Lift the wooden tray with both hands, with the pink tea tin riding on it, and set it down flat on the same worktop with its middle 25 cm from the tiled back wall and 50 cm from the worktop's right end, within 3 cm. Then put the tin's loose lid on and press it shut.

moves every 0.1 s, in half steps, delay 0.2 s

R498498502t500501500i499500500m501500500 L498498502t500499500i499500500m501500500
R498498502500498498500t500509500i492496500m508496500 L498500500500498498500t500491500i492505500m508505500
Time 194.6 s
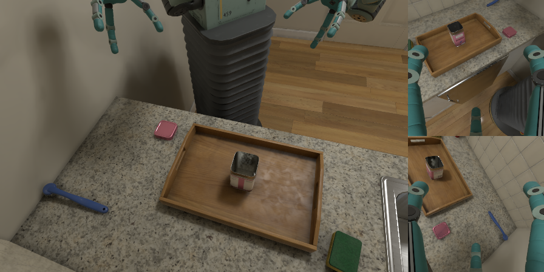C555 R443575373524562425405497468142t500418647i571541647m429541647e497527414 L565603407437558447422461549142t500582647i571459647m429459647e636621470

R498498500502494498500t500512500i490494500m510494500 L497504493501494494500t500488500i490506500m510506500
R497506493505488495500t500511500i491494500m509494500 L497510485504488491500t500489500i490506500m510506500
R495518483507482493500t500508499i491495499m509495499 L497520473505482485500t500492500i491505500m509505500
R496544469508478491500t500506500i491495500m509495500 L499538453504478480500t500494500i490506500m510506500
R499572451506478489500t500505500i491495500m509495500 L503554431498474477500t500495500i490505500m510505500
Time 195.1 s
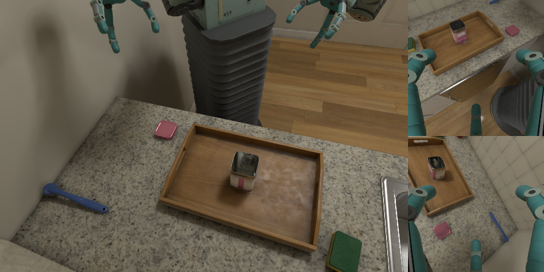C555 R443575372527563427406499465124t500430647i561535647m439535647e495526414 L566604405441560446420462546124t500570647i561465647m439465647e636619469

R501592441502482488500t500506500i490494500m510494500 L508568416490474480500t500495500i490505500m510505500
R504602438496488489500t500507500i490494500m510494500 L513576409479476482500t500493500i490506500m510506500
R505604440490492490500t500508500i490494500m510494500e459558425 L514576415468482488500t500492500i490506500m510506500e473578503
R506604444484496489500t500508500i490494500m510494500 L516572426461488493500t500491500i490506500m510506500e468602518
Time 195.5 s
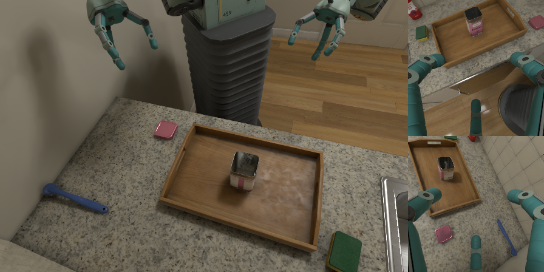C555 R443586365540564434412506453102t500438647i550529647m450529647e486529406 L567613394457566438410473534102t500563647i549471647m451471647e634618465

R506602446480498488500t500508500i491495500m509495500 L516562438456496498500t500492500i491505500m509505500
R506602448478502488500t500508500i496497500m504497500 L516556448455500500500t500492500i496503500m504503500
R506604446480506488500t500509500i497498500m503498500 L517552452455502504500t500491500i497502500m503502500
R508606447480510488500t500501500i497499500m503499500 L516548456456502506500t500500499
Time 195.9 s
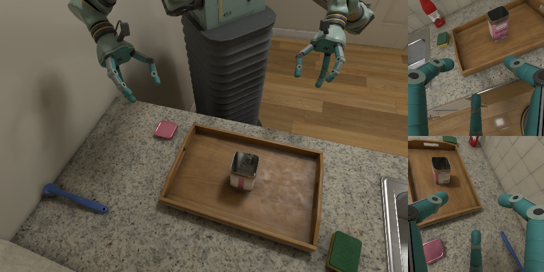C555 R445607352547554430415508449075t500449647i537521647m463521647e476542390 L570627377466550421406486531074t500551647i536479647m464479647e628638469

R510606445482514488500t500509498i485491496m515491496 L516548456456504508500t500491498i486508496m514508496
R514604448485520491500t500504500i499500500m501500500 L516548456456506508500t500495500i499500500m501500500
R515596452491524494500t500505500e554628459 L519552453460508509500
R516586458497528495500e582624475 L519552451464506509500t500498500
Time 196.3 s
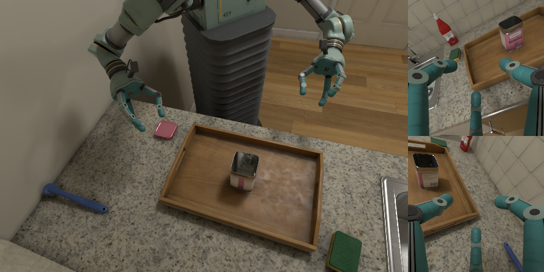C555 R446624343547543423413509452063t500455646i532518646m468518646e472555381 L572634370463530412407491536064t500546646i532482646m468482646e622651476

R517576463500528498500e591616491 L518552446470506509500t500499500
R518570467506532499500e604604508 L520560437483504505500e515464462
R518568467510536502500e604580522 L525564423500500500500
R517558473515538505500 L522554427519498495500e511442429
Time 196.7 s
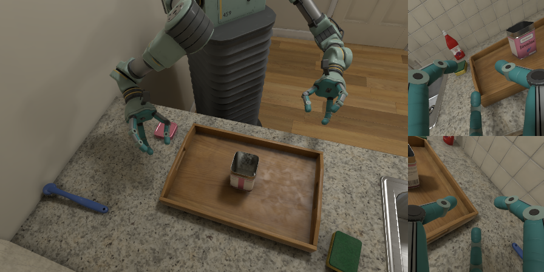C555 R448642333534539414406510468063t500460646i534520647m466520647e487581376 L575645359457506410410495543063t500540646i534480647m466480647e618656478

R514544478519538508500 L511536441532498492500e503446431
R513528486521538508500 L506514458541498489500e504442438
R512520492523536508500 L502506470543498488500
R511514496523532508500 L501500476541498487500
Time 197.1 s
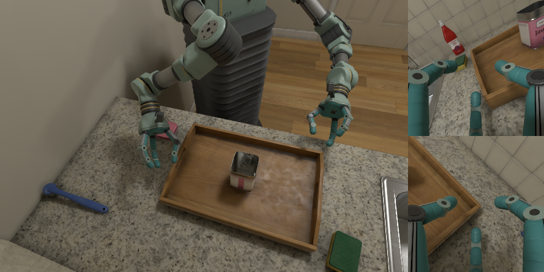C555 R451652328516547413401510487063t500460646i534520647m466520647e499586380 L578654347458514410409493542063t500540646i534480647m466480647e620649469

R508508500522528510500 L502498480537498489500
R506506501519524508500 L499494484532498490500
R504502503517520507500 L500492488528498493500
R503500505513516505500 L499492494522500494500
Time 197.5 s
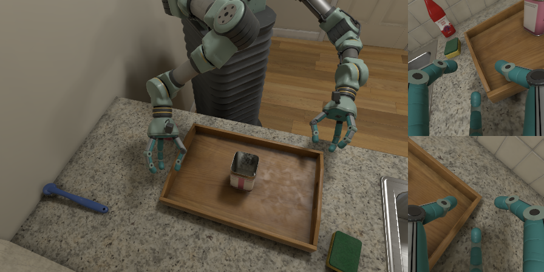C555 R452656327496559419400505508063t500460646i534520647m466520647e509580386 L579657342461538417408490539063t500540646i534480647m466480647e620639459

R501496504509510504500 L497494495515500495500
R499496504504506503500
R500496502502502502500
hold
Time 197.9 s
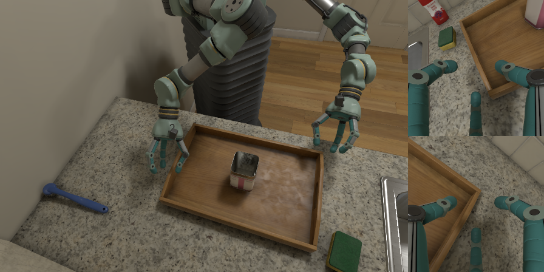C555 R453657327486565426402501520063t500460646i534520647m466520647e514576390 L579656340463552423408488536063t500540646i534480647m466480647e620631453

hold
L499496504
hold
hold
R497496504 L499496504
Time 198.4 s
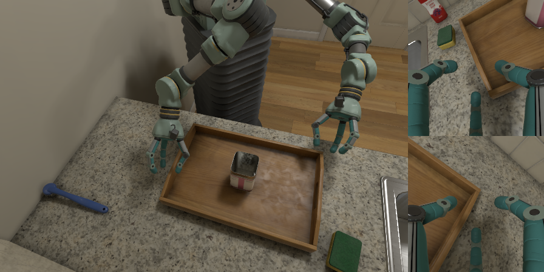C555 R453657327485566426402500520063t500460646i534520647m466520647e514576390 L579656340463553424408488536063t500540646i534480647m466480647e620631453

R497496506 L497494506
hold
hold
hold
R499508496t500505500i495497500m505497500 L496508497t500495500i495503500m505503500
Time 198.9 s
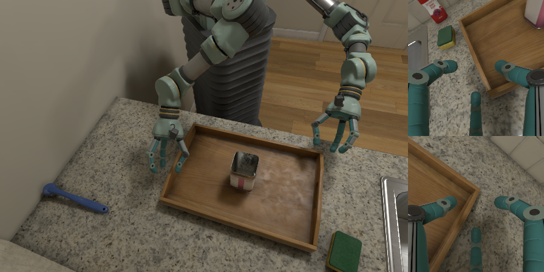C555 R453657327485566426402500520063t500460646i534520647m466520647e514576390 L579656340463553423408488536063t500540646i534480647m466480647e620630453

R496524489 L494522491
R494546478t500505500i495497500m505497500 L488546479t500495500i495503500m505503500
R491562472t500505500i495497500m505497500 L485562473t500495500i495503500m505503500
R493566472t500504500i495497500m505497500 L484568475t500495500i495503500m505503500
R494562478t500504500i495497500m505497500 L487562481t500495500i495503500m505503500
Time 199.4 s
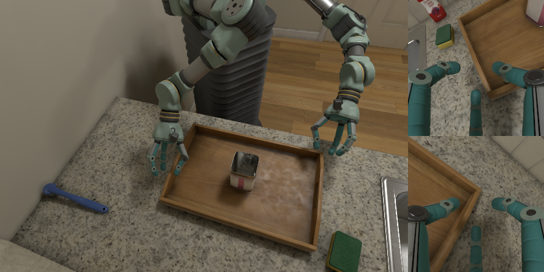C555 R452660326485566426402500520053t500465646i530517647m470517647e513579389 L578660338463553423408488536053t500535646i529483647m471483647e618632452

R496546487t500504500i495497500m505497500 L492544488t500495500i495503500m505503500
R499530494t500504500i495497500m505497500 L495530495t500496501i495503500m505503500
R500512500t500504500i495497500m505497500 L498514500t500496501i495503500m505503500
R500504502t500504501i495497500m505497500 Lt500495500i495503500m505503500
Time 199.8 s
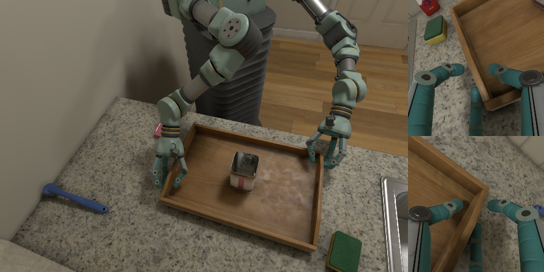C555 R451672321485566426402500520041t500470646i524514647m476514647e511590386 L576672334463553424408488536040t500529646i524486647m476486647e611637449

Rt500504501i495497500m505497500 Lt500494500i495503500m505503500
Rt500505500i495497500m505497500 Lt500494500i495503500m505503500
Rt500506500i495497500m505497500 Lt500494500i495503500m505504500
Rt500506499i495496499m505497499 Lt500494499i495503499m505504499
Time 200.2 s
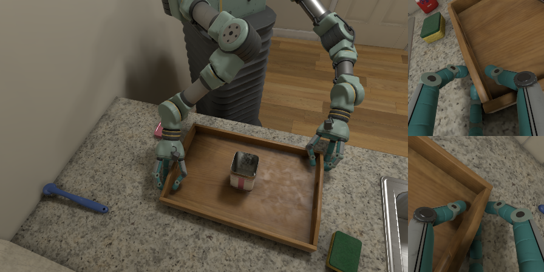C555 R451674320485566426402500520029t500475647i518511647m482511647e511592386 L576674333463553423408488536027t500523647i518489647m482489647e610638448

Rt500506499i495496499m505497499 Lt500494499i495503499m506504499
Rt500505500i495496499m505497500 Lt500495500i495503500m506504499
Rt500505500i495496499m504497500 Lt500500499i500501500m505505499
Rt500499500i495495499m499500500 Lt500501500m506506499
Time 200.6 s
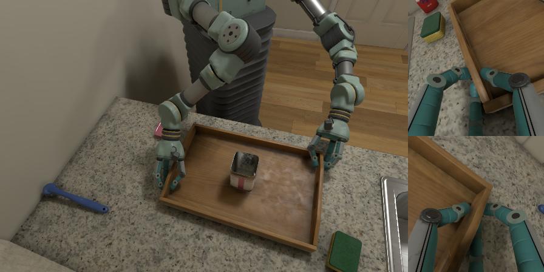C555 R451674320485566426402500520016t500482646i513509647m488508647e511592386 L576674333463553423408488536016t500516647i513492647m487491647e610638448

Ri495495499 L497496504t500500499m506506499
Ri495494499 Lm506506499
Ri494494499 Lt500493497i492505496m508508494
Rt500506498i492493495m507495497 Lt500481490i477514484m522517481
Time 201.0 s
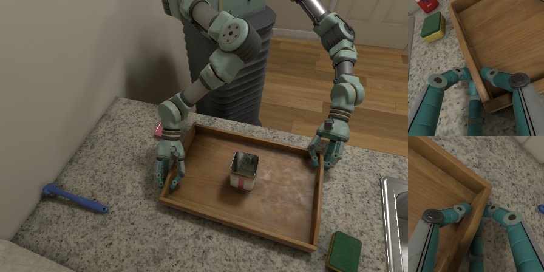C555 R451674320485566426402500520013t500482647i510508648m489508647e511592386 L576674333463553423407489536013t500517647i512492647m491492648e610638448

Rt500519491i478484482m523486485 Lt500471481i467520470m532523466
Rt500529482i468478467m533480471 Lt500468477i468521468m533524463
Rt500532478i467476464m533479467 Lt500469479i468521468m532523465
Ri468477464m534479466
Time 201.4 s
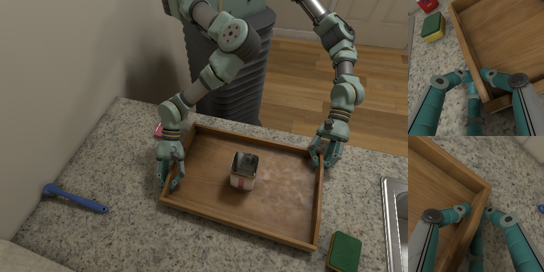C555 R451674320485566426402500520006t500484646i504507646m492506645e511592386 L576674333464553423407489536005t500515646i507494644m497493645e610638448

hold
hold
R502488502 L497488506
R502480502 L497480504
R500466502 L495466503
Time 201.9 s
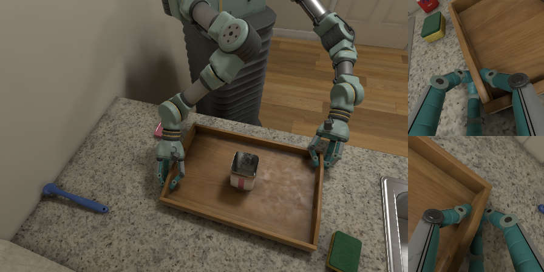C555 R451674320484566426402499520005t500485646i502506645m493506645e511592386 L576674333464553423407489536005t500514646i507494644m497493645e610638448

R498454502 L493450503
R490442500 L486438501
R482434497 L478432498
R473436491e467444490 L469436492
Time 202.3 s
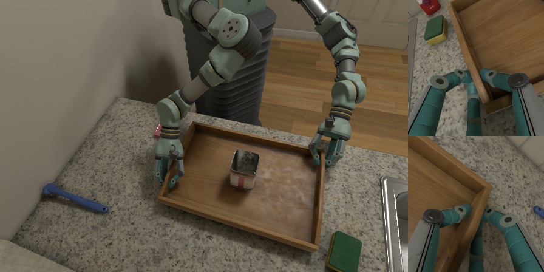C555 R451670320484566427402499520005t500485646i502506645m493506645e511589386 L576670333464553423407489536005t500514646i507494644m497493645e611636448

R470446488 L468444488
R474462489 L471460491
R481472492 L479470494
L488482500
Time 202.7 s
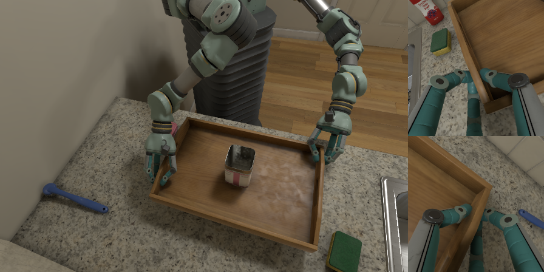C555 R445660317484566427402499520005t500485646i502506645m492506645e505578384 L571660330464553423407489536005t500514646i507494644m497493645e610630444

hold
hold
hold
hold
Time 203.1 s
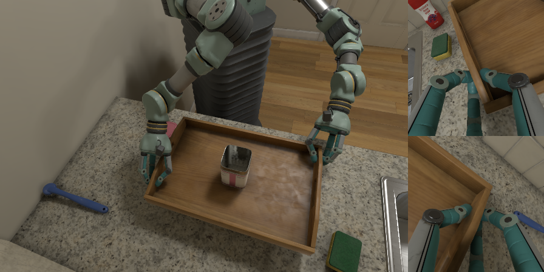C555 R444659316484566427402499520005t500485646i502506645m492506645e504577384 L569658329464553423407489536005t500514646i507494644m497493645e610630443

R494498499 L491496504500500502500
R483500493 L481500503
R468500484498498498500 L466500498500498502500
R458496474498496498500 L455496491
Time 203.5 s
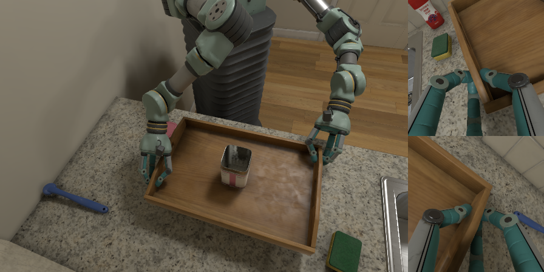C555 R444659316484566426402499520005t500485646i502506645m492506645e504577384 L569658329464553423407488536005t500514646i507494644m497493645e609630443

R444494463498494500500 L439492487500496502500
R433492455498492500500 L428490482500494500500
R424490449498492500500 L416492480500494500500
R419490446498492500500 L412492479500494500500
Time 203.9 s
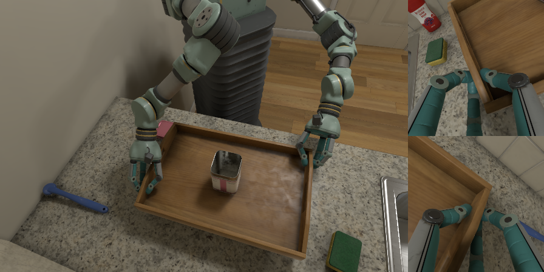C555 R436660310486566426402500518005t500485646i502506645m492506645e496578380 L560659326465553422407488534005t500514646i507494644m497493645e605630440

R417490444498492500500 L410492479500494502500e418504462
R419492446498492500500 L410492479500492502500
R422496449498492500500 L414498480500494502500
R429508454 L422510481500494500500
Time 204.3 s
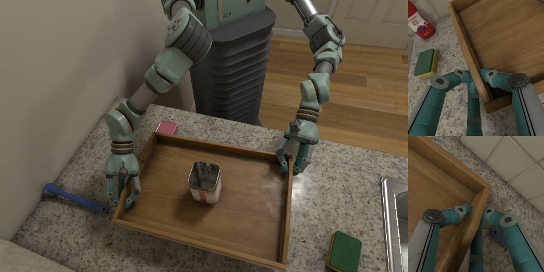C555 R421660299490566425401500513005t500485646i502506645m492506645e479580374 L545659321469553421405488529005t500515646i507494644m497493645e594631434

R444526465500496500500 L438528484
R461538478 L457540490
R481546492 L476548496
R494544501 L491544502
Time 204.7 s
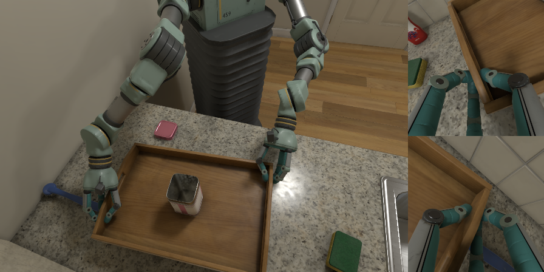C555 R408664290492566425401500510005t500485646i502506645m492506645e463586372 L531662316472553420404488526005t500514646i507494644m497493645e579631429

R501538504 L499538508
R503530507 L500530510
R503520507 L498520510
R500512508 L499512508
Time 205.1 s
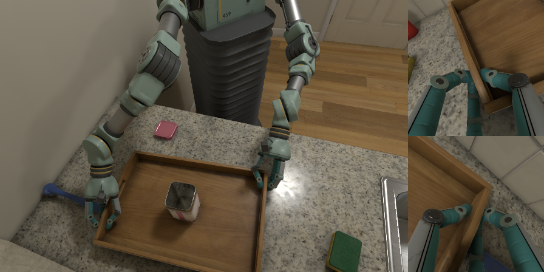C555 R407672289492566425401500510005t500485646i502506645m492506645e459594371 L530672315472553420404488525005t500514646i507494644m497493645e572634429

R503504507
hold
hold
hold
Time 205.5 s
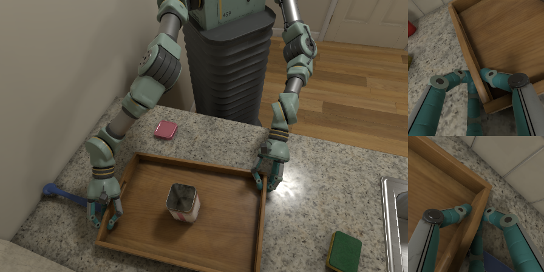C555 R407674289492565425401500510004t500485646i502506645m493506645e458598371 L530674315472553420404488526005t500514646i507494644m497493645e570635429

R502494502500500500500 L501494504500500500500
hold
hold
hold
hold
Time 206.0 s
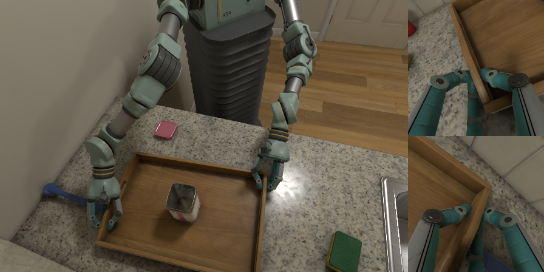C555 R406674289491565425401499511004t500485646i502506645m493506645e458598371 L530674315473553420404488525005t500515646i507494644m497493645e570635429

R501492506500500500500 L500492508500500500500
Rm533479466 Lm531523465
Ri470477465m532479466 Li469521468m530523465
Ri471477465 Li470521468m529523465
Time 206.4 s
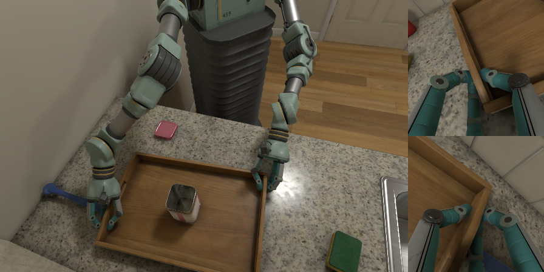C555 R406674289491566425401499511004t500485646i502506645m493506645e458597371 L530674315473553420404489525005t500514646i507494644m497493645e570635429

Rm531479466
Ri472477465m530479466 L500492508500500500500i471521468m528523465
Ri473477465 Li472521468
R501492506500500500500m529479467 Lm526523466
Ri475477466m528480467 Li473521469
R501494506t500521488i484484480m518485481 L500494508t500479488i483515482m516517481
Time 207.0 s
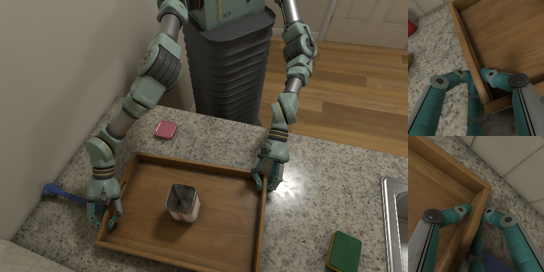C555 R406674289491566425401499511004t500485646i502506644m492505645e459597371 L530674315473553420404489524005t500515646i507494644m497493644e570635429

Rt500505498i501496497m500496497 Lt500495498i501504497m499504497
Rt500499500i508500501m492500502 Lt500501500i508500501m492499501
Rt500498500i509501502m490501502 Lt500502500i509499502m491499502
Rt500497500i509501502m491502502 Lt500503499i509498501m491499501
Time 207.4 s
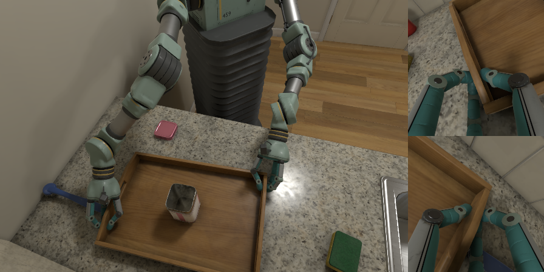C555 R406674289491566425401499511006t500484646i503506642m492506643e459597371 L529674315473553420404489525006t500515646i508494642m497493643e570635429

Rt500496499i508503501m493503501 Lt500505499i507497501m492498501
Rt500486500i519509502m488507502 Lt500515500i512493502m482492502
Rt500479500i525512501m483511501 Lt500512501i511493502m482492502
Rt500475501i526513502m476515501 Lt500506501i508495502m488495502
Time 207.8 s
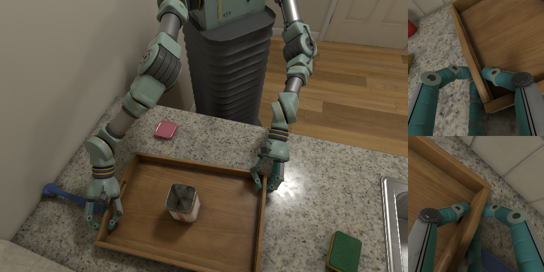C555 R406674289491566425401499511020t500480646i512509644m482507645e458597371 L530674315473553420404489525020t500519646i517492644m487491644e570635429

Rt500474500i524513501m469519499
Rt500474500i523513501m462523497 Lm496499501
R495504507t500483499m462524494
Rt500493499i509505499m462522493 Li499500500
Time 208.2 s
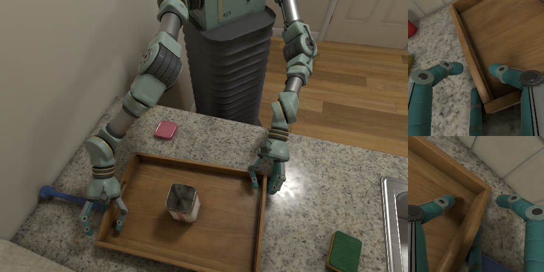C555 R407673289492566425401499511074t500452647i541523647m465519647e459597371 L530673315473553420404489525045t500530647i528485646m475485646e570635429

Rt500499500m462520492 L499500504m497499501
Rm462518491 Lm497499501
Rm460518490
Rm459519489
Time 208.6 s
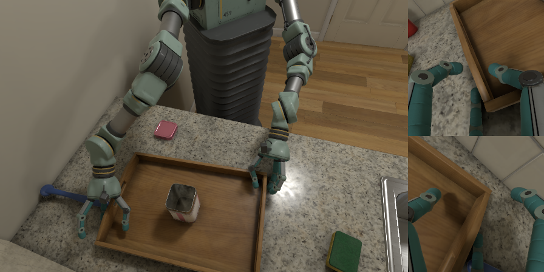C555 R408672289492565425401499510105t500436646i556532647m457529646e459596371 L530673316473553420404489525044t500530647i527485646m475485646e570634429

Ri499500500m458519488 Li499500500
Rm456519487
Rm456519486
Rm456518485 Lm497498501
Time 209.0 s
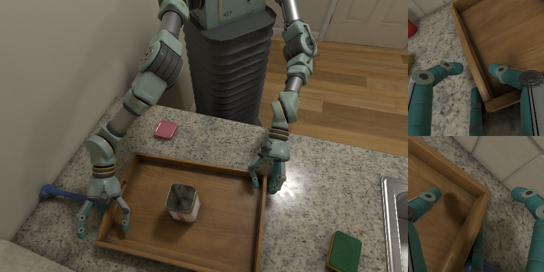C555 R408671288492565425401499510107t500436647i557532647m455531646e459596371 L530673316473553420404489525044t500530647i527485646m475485647e570634429

Rm455518485
Rm455517484 Lm496498501
Rm455517484
Rm454517484
Rm454516483
hold
Rm453516483 Lm495498501
Rm453515483
hold
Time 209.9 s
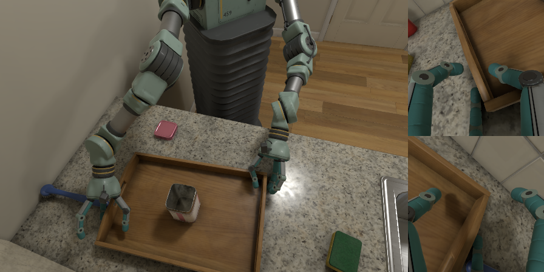C555 R408671288491565424401498510108t500436647i556532647m451531646e459596371 L530673316473553420404489525044t500530647i526485646m475485647e570634429

Rm453514483
Lm495499500
Rm453514482
Rm452514482
Rm452513482
Lm494498501
hold
hold
Rm453512483
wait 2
Lm494499501
Rm453512482
hold
Rm453511482
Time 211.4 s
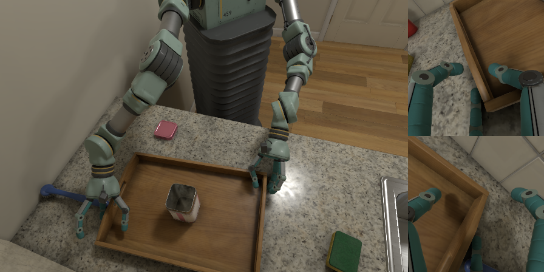C555 R408670288491565424401497510109t500436647i556532647m449530645e459596371 L530673316473553420404489525044t500530647i526485646m474485646e570634429

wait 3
Rm453510483
hold
hold
Lm495499502
R492528513 L499502504
R492534513501502494500m453510484 L499506504500502502500m495499501
R492538513 L497510504
R492538513501500494500m453509484 L499510504
Lm494499501
R490536508m451510483
